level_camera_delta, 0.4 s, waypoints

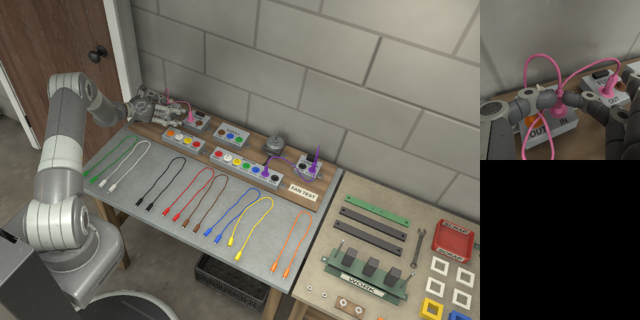R -223 1207 1287, 74 33 58, 62 0 -79, 5, tips 0 -16 159, 30 96 176, 0 12 162, -30 95 176. Base. Camera 1289, 5 77 64, 100 -6 0

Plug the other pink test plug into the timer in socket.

R497513497499500501495t500521486i500500500m500468476r500500500 B500500500
